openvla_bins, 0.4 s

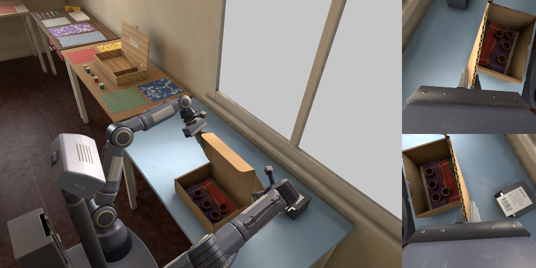R 229 249 1128, -18 28 95, 95 -22 24, 6. L 12 51 1361, 44 86 27, -63 51 -59, 5. Base. Camera 1070, 3 -78 -63

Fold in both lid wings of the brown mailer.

118 130 126 129 167 162 16 123 133 122 128 89 94 15 128 128 128
